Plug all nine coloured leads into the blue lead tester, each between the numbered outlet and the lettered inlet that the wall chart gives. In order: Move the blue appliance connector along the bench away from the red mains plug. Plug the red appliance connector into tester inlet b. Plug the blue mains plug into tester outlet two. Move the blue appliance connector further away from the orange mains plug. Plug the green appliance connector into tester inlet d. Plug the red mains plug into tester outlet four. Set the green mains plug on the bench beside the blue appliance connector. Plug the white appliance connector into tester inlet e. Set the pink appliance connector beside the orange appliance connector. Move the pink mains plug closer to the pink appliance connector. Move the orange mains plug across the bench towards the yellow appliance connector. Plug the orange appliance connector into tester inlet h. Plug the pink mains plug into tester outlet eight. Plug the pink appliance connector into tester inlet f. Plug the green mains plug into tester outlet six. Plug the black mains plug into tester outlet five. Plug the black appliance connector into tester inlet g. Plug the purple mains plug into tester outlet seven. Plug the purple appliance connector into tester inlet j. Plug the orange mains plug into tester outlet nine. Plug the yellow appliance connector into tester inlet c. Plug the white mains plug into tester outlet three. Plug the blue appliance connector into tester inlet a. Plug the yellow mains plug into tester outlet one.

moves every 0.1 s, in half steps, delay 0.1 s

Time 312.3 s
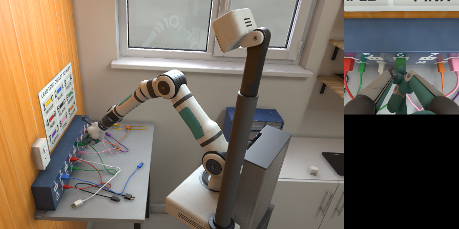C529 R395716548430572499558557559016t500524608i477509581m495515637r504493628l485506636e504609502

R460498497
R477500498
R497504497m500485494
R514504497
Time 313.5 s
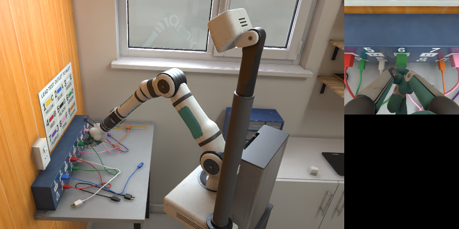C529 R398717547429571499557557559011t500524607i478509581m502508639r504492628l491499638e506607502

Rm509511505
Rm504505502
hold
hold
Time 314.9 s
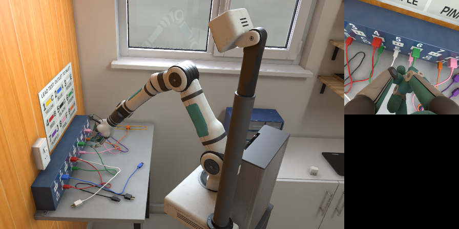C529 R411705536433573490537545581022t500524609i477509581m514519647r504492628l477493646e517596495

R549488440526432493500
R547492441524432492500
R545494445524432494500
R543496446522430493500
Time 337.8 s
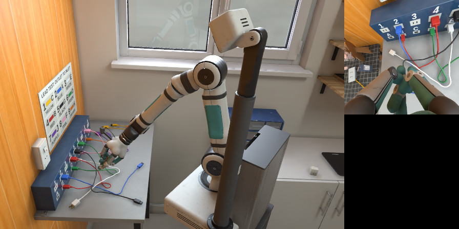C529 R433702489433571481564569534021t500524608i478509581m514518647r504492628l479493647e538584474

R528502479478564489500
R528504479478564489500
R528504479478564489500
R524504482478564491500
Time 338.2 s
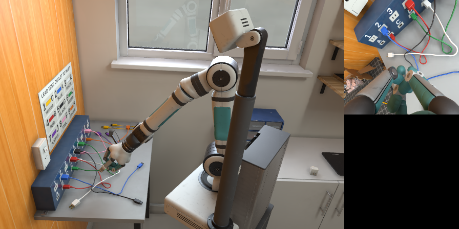C529 R438703485435576502575565487021t500524609i477509581m514518647r504492628l479493647e547582468

R523508485478560489500
R520508486480556490500
R521508485480558490500
R523510485481562488500
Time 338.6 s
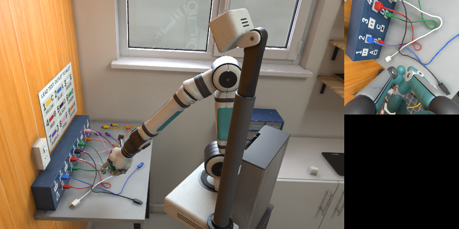C529 R443705482445582518563554444021t500524609i478509581m514518647r504492628l479493647e550582467

R524512488482564486500
R521510489482564486500
R521512489482564486500
R521512491484566485500
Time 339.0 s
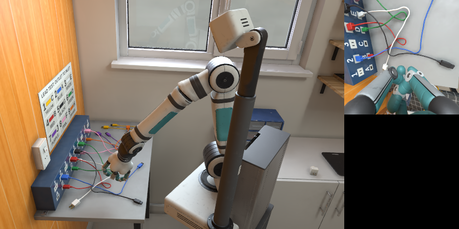C529 R449708479465589528531539413021t500524608i477509581m514518647r504492628l479493647e546582466

R520512493485566483500
R520514493486566482500
R519516495488566480500
R519516496488564480500
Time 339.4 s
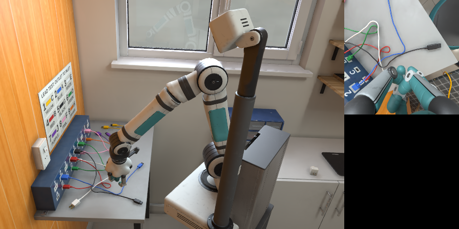C529 R454711477492596529487527405021t500524610i477509581m514518647r504492628l479493647e537584465

R519516496489564479500
R520516497490564477500
R520518499490564475500
R520520499491564473500
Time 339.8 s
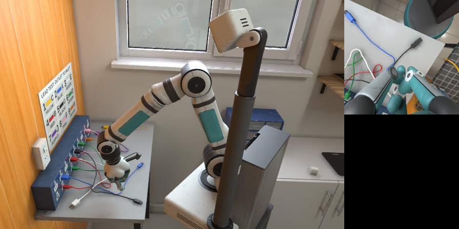C529 R458715475520596518447526419021t500524608i477509581m514518647r504492628l479493647e525588465

R522522500492560471500
R521522502493558469500
R521522502493546474500
R522520500496528483500
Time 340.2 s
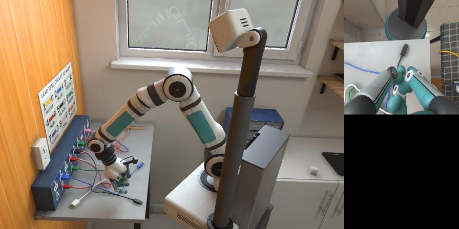C529 R463720475545589497423537448021t500524609i477509581m514518647r504492628l479493647e511594470

R518514498498514493500
R511504500499506497500
hold
hold
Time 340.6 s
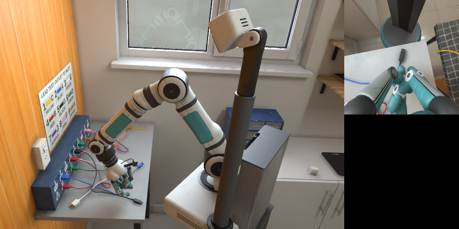C529 R466723474549586490420541455021t500524608i478509581m514518647r504492628l479493647e507597472

R503500499
R511510498
R521522495
R527532496500502500500
R532540495500506500500
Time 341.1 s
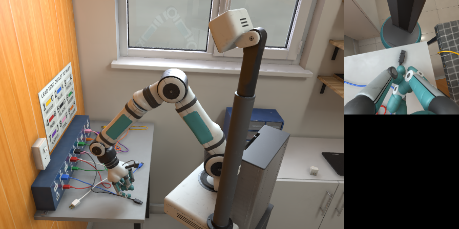C529 R468725474549586490420541455021t500524609i477509581m514518647r504492628l479493647e507597472

R527540496
R519532496
R511522498
R506514500
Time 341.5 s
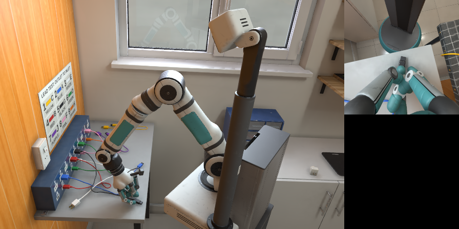C529 R473734473549586489419541457020t500524608i478509581m514518647r504492628l479493647e504599472

R502506501
R502500501
Rm499501500l499500500
hold
Rm498499500l506502501
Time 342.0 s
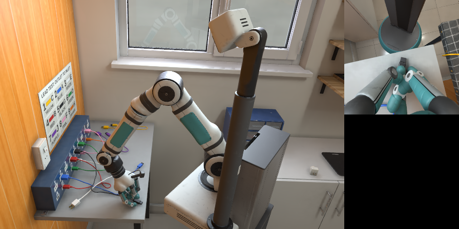C529 R473736473549586489419541457021t500524609i477509581m513518647r504492628l479493646e503600472

Rm493492499l506502500
Rm492492500l508503500
Rm495494500l506503499
Rm499498499l503502499
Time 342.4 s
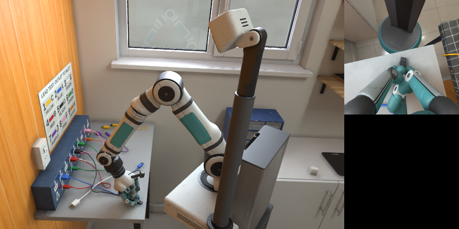C529 R473736473549586489419541457016t500524608i478509581m509512648r504492628l484494648e503600472

Rm500499498l503502498
Rm501501497l503503496
Rm501502498
Rm499501497l501502496
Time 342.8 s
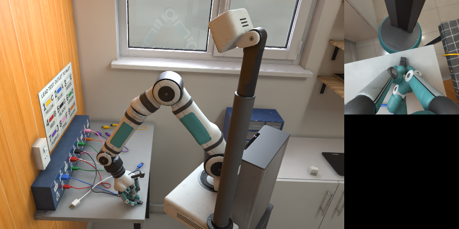C529 R473736473549586489419541457017t500524609i477509581m511514646r504492628l486496646e503600472

Rm497500498l500501498
hold
hold
hold
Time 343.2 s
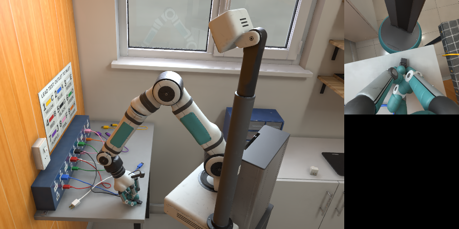C529 R473736473549586489419541457018t500524608i477509581m510515645r504493629l485496644e503600472

Rm492488496l516504493
Rm492487495l517504492
Rm492488494l514505492
Rm489490493l510507493
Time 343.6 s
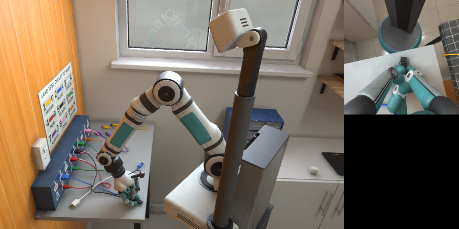C529 R473736473549586489419541457017t500524608i477509581m512512647r504493629l490494644e503600472

hold
Rm488491492
Rm488490492l509507494
hold
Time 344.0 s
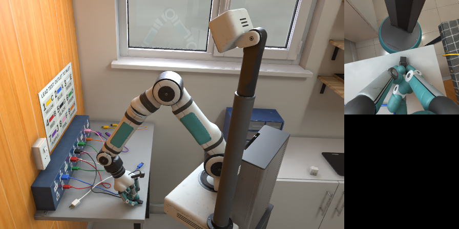C529 R473736473549586489419541457017t500524607i477509581m511512647r504493629l489495644e503600472

hold
Rm487486491l518507487
Rm486485488l519507485
hold
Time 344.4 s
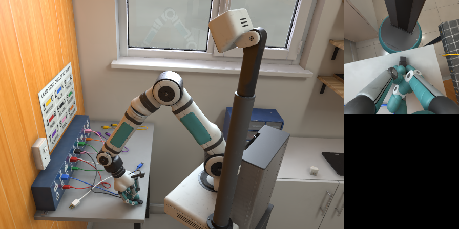C529 R473736473549586489419541457017t500524609i477509581m512511647r504493628l490494644e503600472

Rl517510487
Rm484488489
Rl516511488
hold
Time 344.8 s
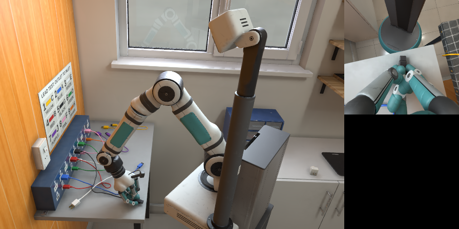C529 R473736473549586489419541457016t500524607i477509581m513510646r504493629l491493643e503600472

hold
hold
R502500501499500491500
R500500500497502480500
R500502500497502475500
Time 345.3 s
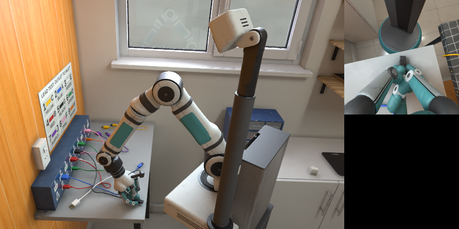C529 R473736473551585489420543457016t500524609i477509581m512510647r504492628l491494643e502601472

R499502502496502477500
R502500501499502487500
R504500500500500496500
R504498500
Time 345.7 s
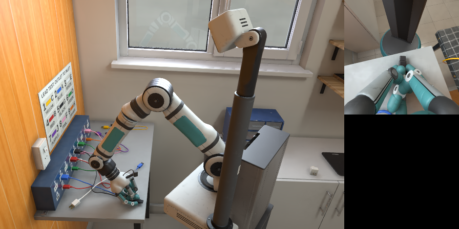C529 R473736473564576486427554458016t500524608i477509581m513510647r504493629l491494643e494607474

hold
R502494501
R499474504
R495450509501498503500
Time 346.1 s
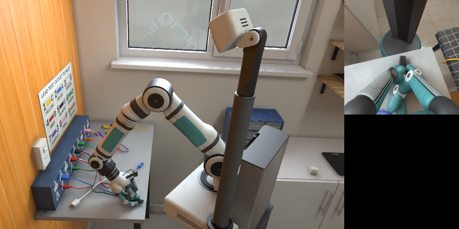C529 R473736472564575486427554457016t500524608i478509581m513510647r504493629l491494643e495607474

R493434519505486515500
R493426529508472529500
R489424545510462536500
R485428561513456539500
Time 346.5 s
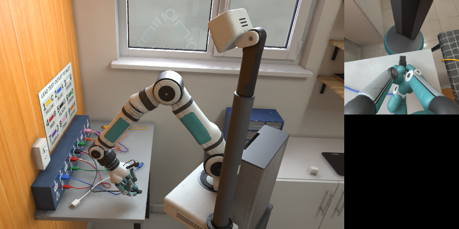C529 R471723477556583495427547451016t500524608i477509581m512510647r504493629l491494643e506597472

R482438579518450537500
R483450594521444534500
R485466606523438528500
R487478611526436521500
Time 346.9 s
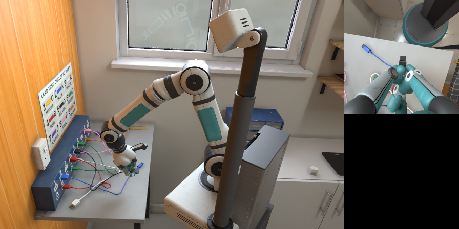C529 R466710494527594522438535430016t500524607i477509581m512510647r504493629l491494643e528587470

R487486611525434512500
R486492613525434508500
R486496615525432503500
R486498615525432497500
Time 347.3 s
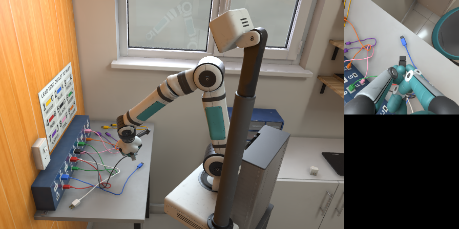C529 R462706520500589546473544414016t500524609i477509581m513510647r504492628l490494643e537584471

R482502613524432492500
R479506614523432492500
R477506615521432489500
R472508611522432487500
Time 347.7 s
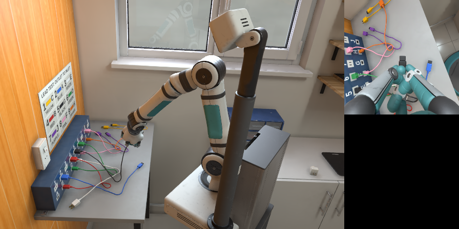C529 R457706545477581554520558421016t500524608i477509581m513510647r504493629l490494643e537585477

R457510599520432486500
R449512581518436488500
R460508549512454492500
R478502519506474496500
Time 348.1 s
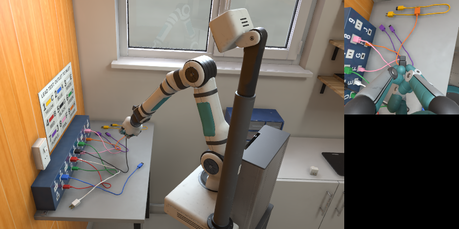C529 R448709566458577549560564451016t500524609i477509581m513510647r504492628l490494643e530589488

R483498504505484498500
R484500502503488497500
R484502502503488499500
R483500504503486499500
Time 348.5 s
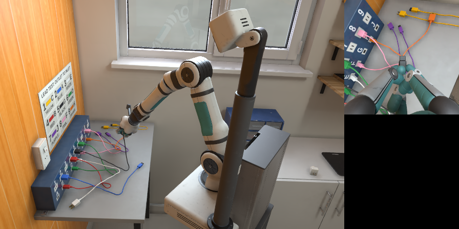C529 R443709568453576545569563464016t500524608i477509581m513510647r504493629l490494643e527591492

R485500505503486499500
R489502502503486497500
R487500501503488497500
R482500502503484497500
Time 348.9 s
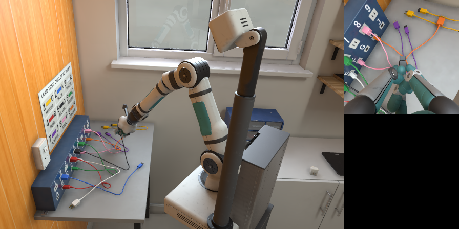C529 R439710569450576542573563473016t500524608i477509581m513510647r504493629l490494643e525592494

R459506495507464492500
R432512488513444488500
R418516485516434487500
R412518483518432488500
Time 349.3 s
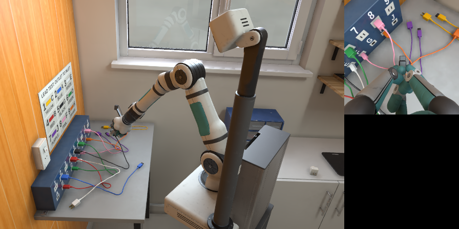C529 R429712567445577532581559498016t500524608i477509581m513510647r504493629l490494643e521595497

R410526482518432488500
R414538484518434488500
R436548488513444488500
R458554492509458488500
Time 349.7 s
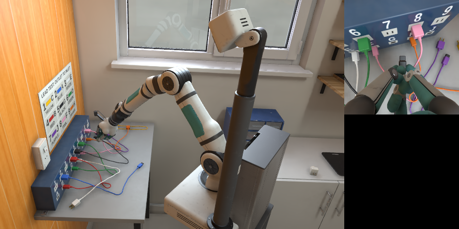C529 R409719564442580513575547546016t500524607i477509581m513510647r504493629l490494643e509606505

R479542498507474492500
R492526499504486495500
R500510500501494498500
hold
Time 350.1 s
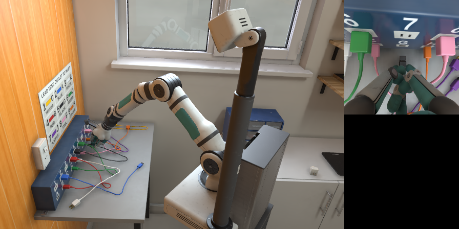C529 R403729562446584504566539565016t500524609i477509581m513510647r504492628l490494643e502615509

R502498501
hold
hold
R492498499502502494500
R482498497507504488500
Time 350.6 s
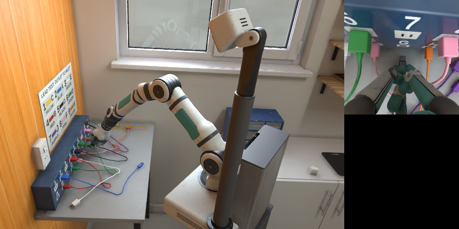C529 R403729562446584504565539565016t500524608i477509581m513510647r504493629l490494643e501616509

R480498496508504486500
R482496497505502491500
R487496499504502495500
R491498501
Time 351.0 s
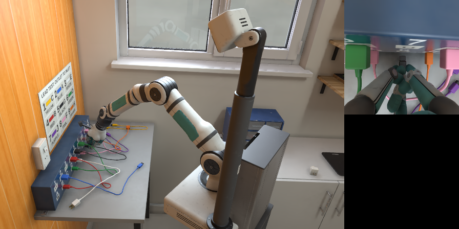C529 R399730562454588509570530565016t500524608i477509581m513510647r504493629l490494643e498618507

R496498500
hold
hold
hold
hold
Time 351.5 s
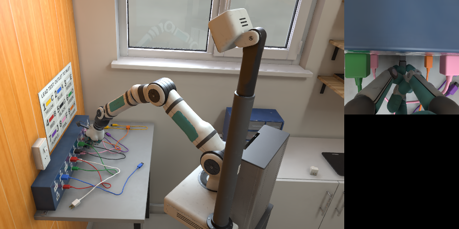C529 R397730562455589510571529565016t500524609i477509581m513510647r504493628l490494643e497619507

R497498501
R494498500
R494498500
R494496500
R494496500
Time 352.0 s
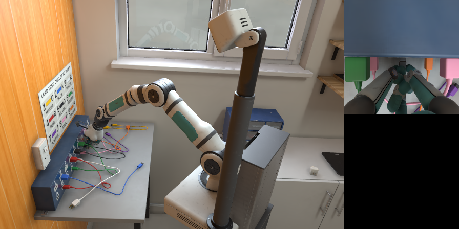C529 R396730562455589510571529565016t500524608i477509581m512510647r504493629l490495643e496620507

hold
hold
hold
R509500499
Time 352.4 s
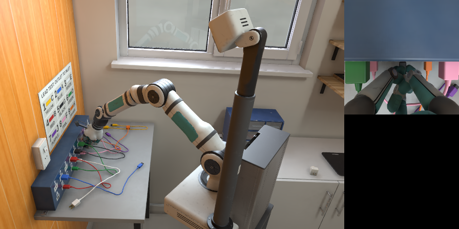C529 R395729562455589510571529564016t500524608i478509581m512511647r504493629l489496644e496620507

R520500499
R526498499
R525496501
R518496503
